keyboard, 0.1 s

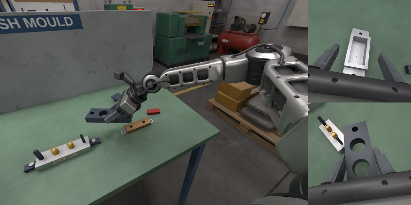R -160 327 384, -76 65 2, 3 1 100, 56. L -563 366 162, -28 64 71, 93 0 37, 84. Base. Camera 1318, 0 58 81, 100 0 0

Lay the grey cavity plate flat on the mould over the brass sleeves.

R> a20 s12 q4 x10
